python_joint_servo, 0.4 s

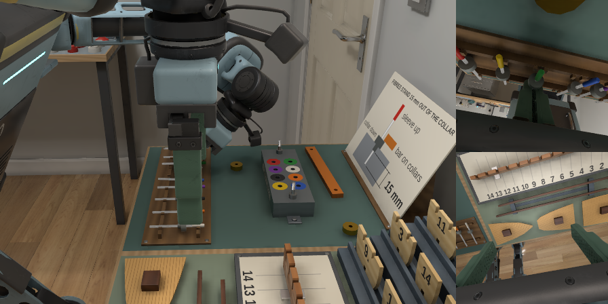R joints 5 132 36 109 127 -82 38, 445 -319 1085, 0 0 -100, 0 -100 0, 110. L joints 117 28 -104 91 128 -97 61, 392 132 870, -70 -1 -71, 2 -100 0, 3. Torso joints 381. Base. Camera 472 -709 1303, 2 90 -44, 100 -2 0
right.servo_j([0.080, 2.303, 0.624, 1.895, 2.218, -1.435, 0.659])
right.gripper.move(0.110)
left.servo_j([2.049, 0.494, -1.818, 1.581, 2.235, -1.691, 1.061])
left.gripper.move(0.003)
torso.move(0.381)
base.move(0.000, 0.000, 0.000)

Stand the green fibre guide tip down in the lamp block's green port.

right.servo_j([0.073, 2.303, 0.621, 1.896, 2.215, -1.430, 0.659])
left.servo_j([2.231, 0.528, -1.782, 1.692, 2.061, -1.590, 1.135])
left.gripper.move(0.000)
torso.move(0.384)
